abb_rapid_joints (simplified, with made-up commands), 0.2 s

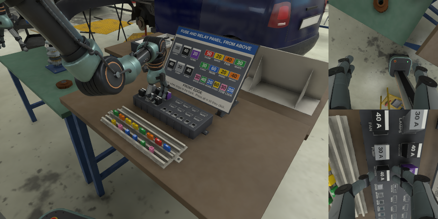R joints 16 18 75 15 -88 21, 511 -377 939, 5 -3 -100, 90 -43 6, 38, tips 0 -28 145, 12 27 147, -12 27 147. L joints 22 21 92 21 -114 91, 514 360 1084, 0 0 -100, 0 -100 0, 126, tips 0 75 145, 12 -74 147, -12 -74 147. Torso joints 931. Base. Camera -226 -625 1442, 78 23 -59, 29 -96 1
T_ROB_R: MoveAbsJ [15.8,17.7,74.9,15.4,-88.3,21.3], v10, fine, tool0;
T_ROB_R: g_MoveTo 38.4;
T_ROB_R: Set_thumb [0.0,-28.4,145.4];
T_ROB_R: Set_index [11.5,27.1,146.8];
T_ROB_R: Set_middle [-11.5,27.1,146.8];
T_ROB_L: MoveAbsJ [22.5,21.1,91.8,21.5,-114.1,90.7], v10, fine, tool0;
T_ROB_L: g_MoveTo 126.1;
T_ROB_L: Set_thumb [0.0,75.1,145.4];
T_ROB_L: Set_index [11.5,-74.1,146.5];
T_ROB_L: Set_middle [-11.5,-74.1,146.5];
Set_torso [931.4];
Set_base [0.0,0.0,0.0];

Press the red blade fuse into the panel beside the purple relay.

T_ROB_R: MoveAbsJ [14.4,19.2,79.6,16.9,-91.4,22.3], v100, fine, tool0;
T_ROB_R: g_MoveTo 38.6;
T_ROB_R: Set_thumb [0.0,-28.8,145.3];
T_ROB_R: Set_index [11.5,26.6,146.7];
T_ROB_R: Set_middle [-11.5,26.6,146.7];
T_ROB_L: MoveAbsJ [22.4,21.2,91.9,21.5,-114.1,90.7], v10, fine, tool0;
Set_base [-0.1,-0.1,0.0];
